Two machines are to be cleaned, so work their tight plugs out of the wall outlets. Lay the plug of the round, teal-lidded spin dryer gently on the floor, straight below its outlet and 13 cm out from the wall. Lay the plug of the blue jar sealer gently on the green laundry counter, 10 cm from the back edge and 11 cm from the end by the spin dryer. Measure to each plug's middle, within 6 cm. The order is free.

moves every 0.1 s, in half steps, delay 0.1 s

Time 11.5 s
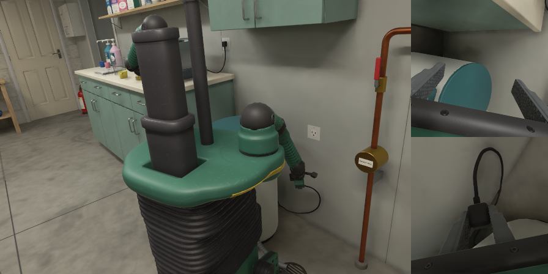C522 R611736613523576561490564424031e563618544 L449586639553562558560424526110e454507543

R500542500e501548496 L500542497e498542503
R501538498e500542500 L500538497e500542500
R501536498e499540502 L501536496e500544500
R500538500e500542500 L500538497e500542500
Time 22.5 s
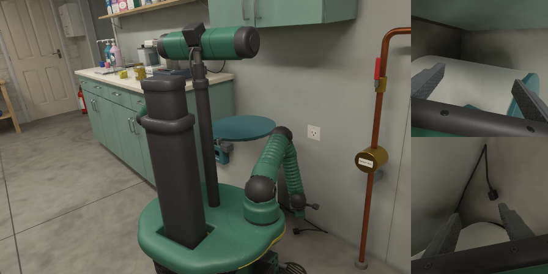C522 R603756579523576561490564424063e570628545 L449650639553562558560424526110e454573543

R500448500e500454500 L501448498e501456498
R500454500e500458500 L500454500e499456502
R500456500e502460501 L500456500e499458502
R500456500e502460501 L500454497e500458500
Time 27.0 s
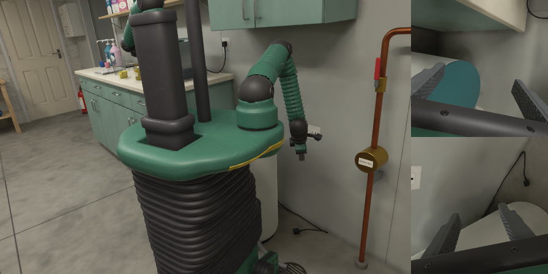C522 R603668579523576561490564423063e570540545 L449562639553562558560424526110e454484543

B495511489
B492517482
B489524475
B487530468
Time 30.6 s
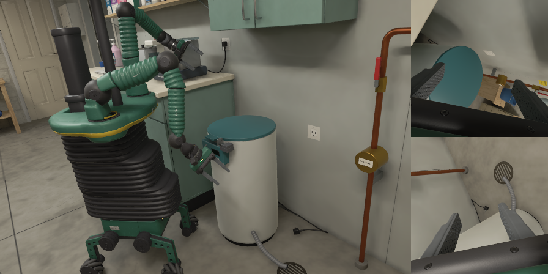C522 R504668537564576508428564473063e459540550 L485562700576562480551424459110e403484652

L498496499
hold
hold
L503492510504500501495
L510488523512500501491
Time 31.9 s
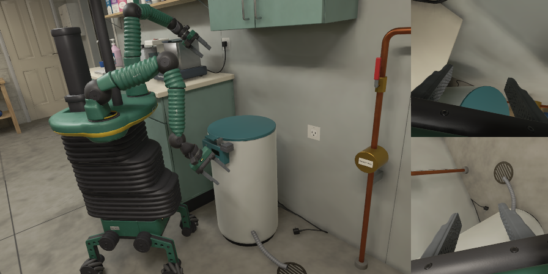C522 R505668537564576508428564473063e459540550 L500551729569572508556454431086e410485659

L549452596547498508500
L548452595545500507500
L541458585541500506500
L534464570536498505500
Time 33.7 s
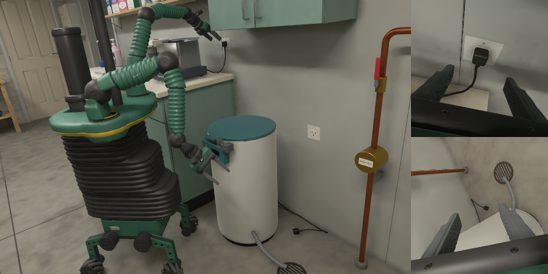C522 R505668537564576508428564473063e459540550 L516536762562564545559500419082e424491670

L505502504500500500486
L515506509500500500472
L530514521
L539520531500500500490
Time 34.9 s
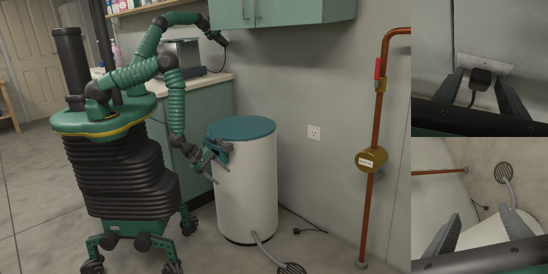C522 R505668537564576508428564473063e459540550 L531546773561565545559500420046e438503683

L497496498500500500468
hold
L495496496
L492496494
L486496489
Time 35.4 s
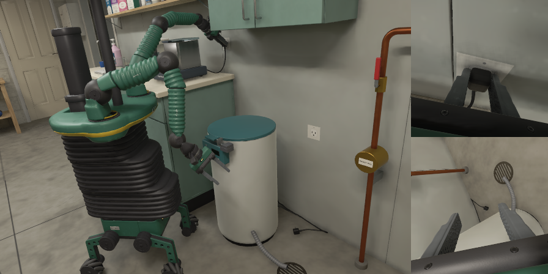C522 R505668537564576508428564473063e459540550 L531546773562565545559500420031e438504683

L478496486
L469496478
L459496471
L451498465496498502500
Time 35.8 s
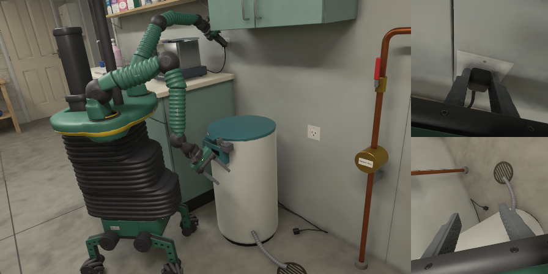C522 R505668538564576508428563473063e459540550 L530546773562563546559500420031e435501681

L456502468493494499500
L464512477485484493500
L471524485477472487500
L476530489469464484500
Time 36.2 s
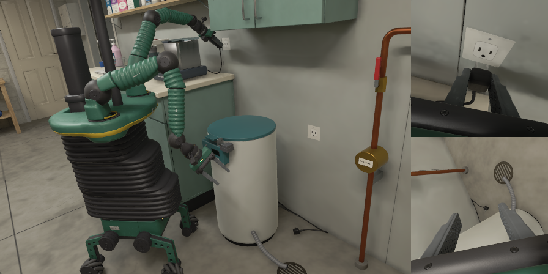C522 R504668537564576508428564473063e459540550 L522547766561565546564494423031e430495675

L480534490466460481500
L482534491465458480500
L482536491465456480500
L480536490465456480500
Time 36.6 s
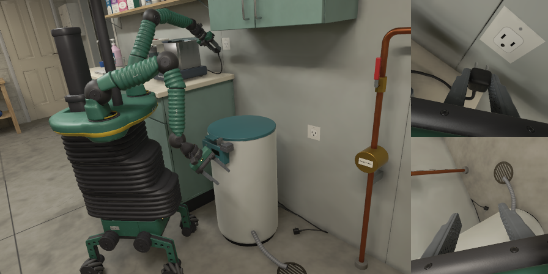C522 R505668537564576508428564473063e459540550 L518555764557567547579469448031e430494672

L480536490465458480500
L482536491465458480500
L482536491465458480500
L480538490465456480500
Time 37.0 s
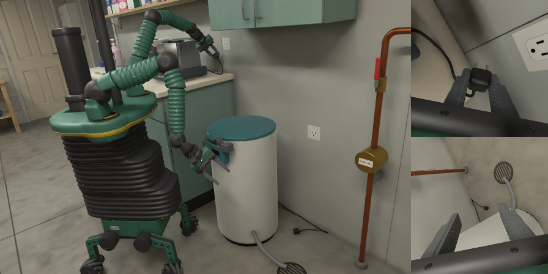C522 R505668537564576508428564473063e459540550 L514563762553571546584447485031e432495670

L481538488463456479500
L483536489464458482500
L483536489464460482500
L483536492468462483500
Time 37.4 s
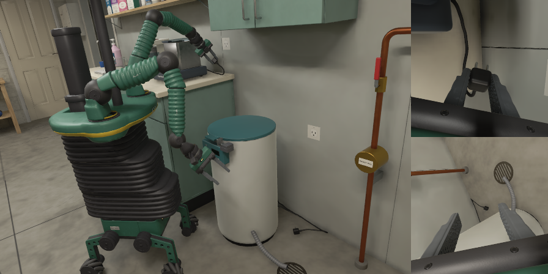C522 R505668537564576508428564473063e459540550 L511572761550575543573437526031e435495670

L484536498472466484500
L486536505480476490500
L489536514488486493500
L491536521494494498500
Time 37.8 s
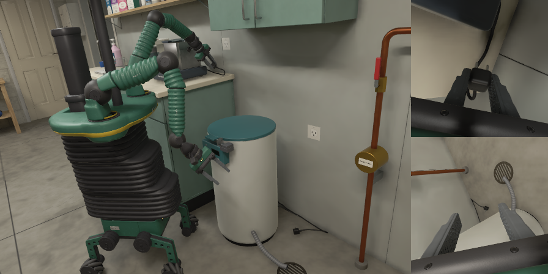C522 R504668537564576508428564473063e459540550 L508579760549578540556437554031e436497672

L490534523
L494526518
L496516512
L498508503
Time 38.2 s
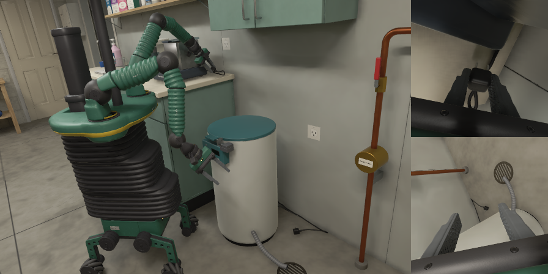C522 R504668537564576508428564473063e459540550 L507586765549578539552438558031e437500677

hold
hold
L497500500
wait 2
L498504499
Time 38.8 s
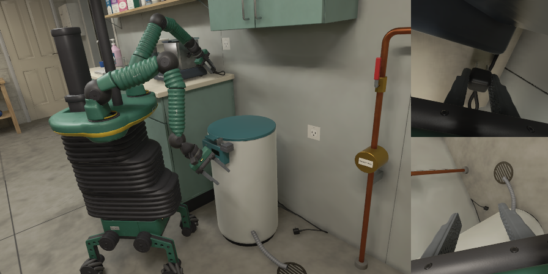C522 R505668537564576508428564473063e459540550 L507587765549578539552438558031e437500678

L498506499
L497508500
L497508500
L498508499
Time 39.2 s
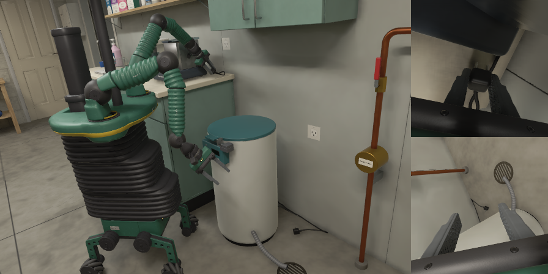C522 R505668537564576508428564473063e459540550 L507589765549578539552438558031e438501678

L498506499
L498506499
L498508499
L498508499
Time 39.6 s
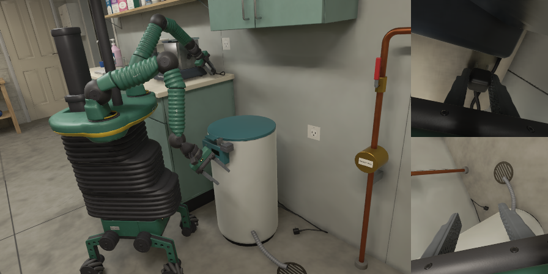C522 R505668537564576508428564473063e459540550 L507590765549578539552438558031e438501679

L498498499500500500500
L498498499500500503500
hold
hold
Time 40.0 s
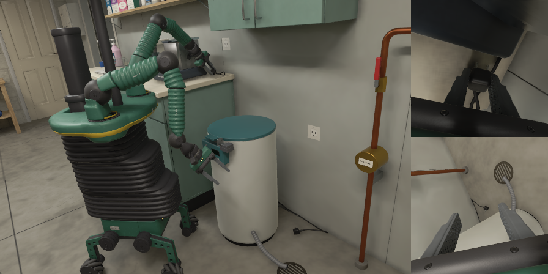C522 R505668537564576508428564473063e459540550 L507590765550578539552437558031e437501679

hold
hold
L497498500502502504510
L498498499502502504507
L498498499
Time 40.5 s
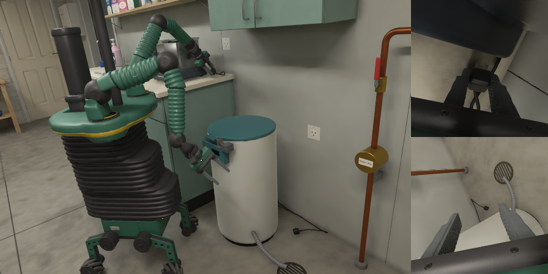C522 R505668537564576508428564473063e459540550 L507590765549578539552438558039e438501678

hold
L497496498502502501510
L497494498
L498490499500500500518
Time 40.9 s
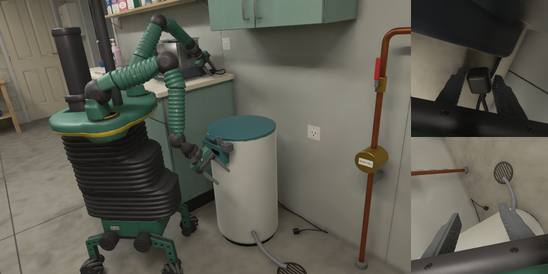C522 R505668537564576508428564473063e459540550 L507590765549578540553437557049e438501678

L495486496
L491488493499500502500
L491482493
L491482493
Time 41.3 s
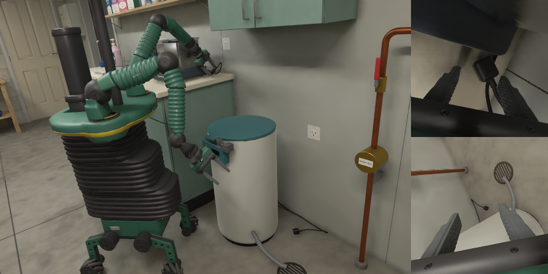C522 R505668537564576508428564473063e459540550 L506588765549578539553438557062e437500677

L487476490
L483470486
L475462480
L466454476
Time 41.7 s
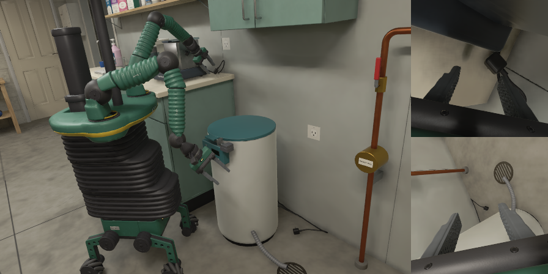C522 R505668537564576508428564473063e459540550 L504583763549578539553438557062e435498674

L458446470
L451442462
L448442462
L450444464
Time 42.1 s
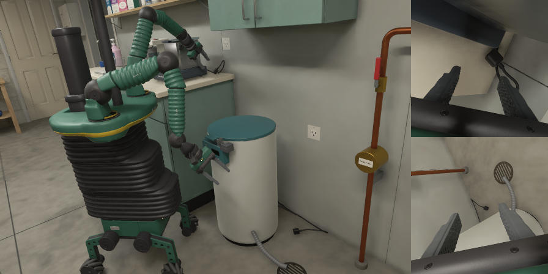C522 R505668537564576508428564473063e459540550 L495572756549578540553438557062e427491667

L461456472
L472470481
L486484489
hold
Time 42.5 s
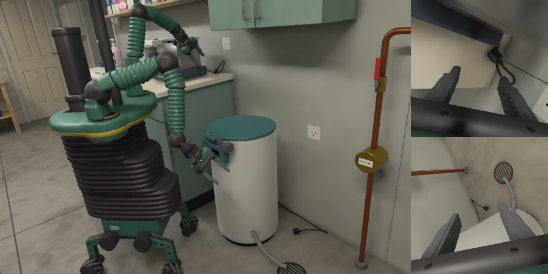C522 R504668537564576508428564473063e459540550 L488565751549578540553438557062e417487660

hold
hold
hold
hold
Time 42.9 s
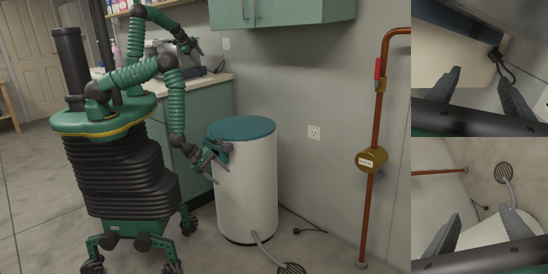C522 R505668537564576508428564473063e459540550 L488565751548578539553438557062e417487660

hold
hold
hold
hold
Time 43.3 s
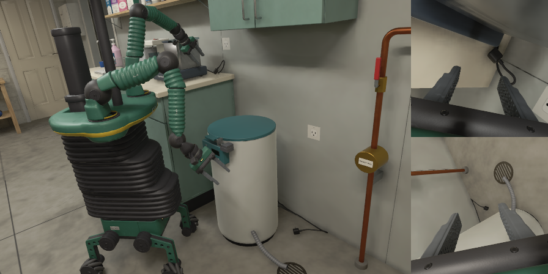C522 R505668537564576508428564473063e459540550 L488565751548578539553438557062e417487660

hold
hold
hold
hold
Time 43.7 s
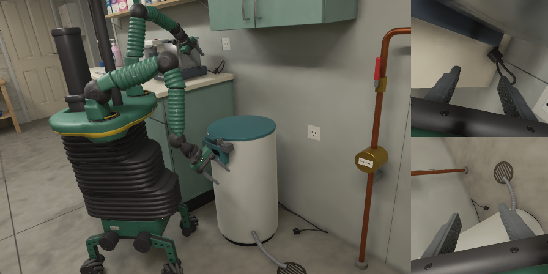C522 R505668537564576508428564473063e459540550 L488565751548578539553438557062e417487660

done
